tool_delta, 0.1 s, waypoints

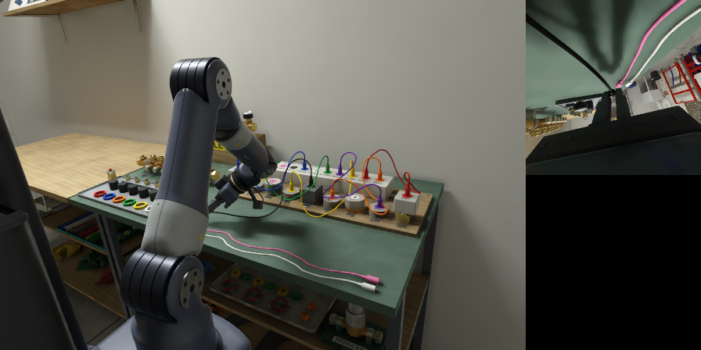R -200 454 904, -77 63 11, -13 0 -99, 12. Base. Camera 1362, -3 37 93, 100 8 0

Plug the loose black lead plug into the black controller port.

R483491477498509498489 B500500500
